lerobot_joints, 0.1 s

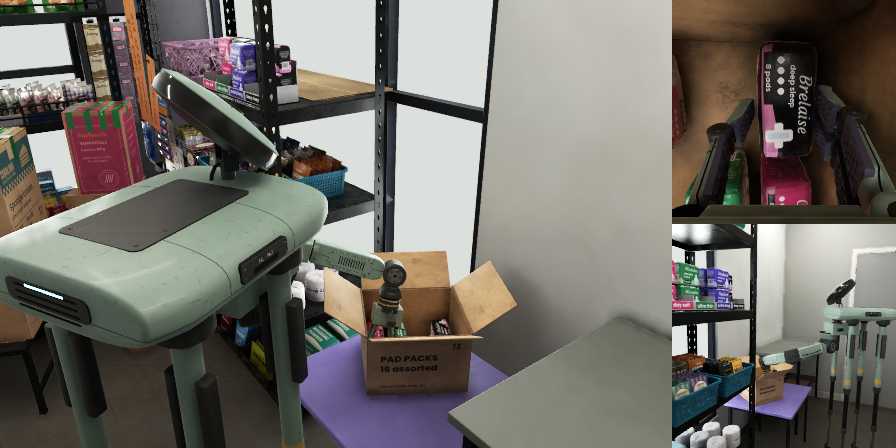R joints -37 86 108 102 82 82 86, 630 -104 638, -29 3 -96, -49 86 17, 56. Torso joints 597. Base. Camera -603 -638 1641, 80 44 -40, 47 -88 -2
{"j1.pos": -37.2, "j2.pos": 86.3, "j3.pos": 108.0, "j4.pos": 101.8, "j5.pos": 82.4, "j6.pos": 82.0, "j7.pos": 86.0, "grip.pos": 47, "t1.pos": 596.8, "forward.pos": 0.0, "left.pos": 0.0, "turn_left.pos": 0.0}

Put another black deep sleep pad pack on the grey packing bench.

{"j1.pos": -36.9, "j2.pos": 85.3, "j3.pos": 108.9, "j4.pos": 100.9, "j5.pos": 83.4, "j6.pos": 81.1, "j7.pos": 86.3, "grip.pos": 47, "t1.pos": 596.8, "forward.pos": 0.0, "left.pos": 0.1, "turn_left.pos": 0.0}
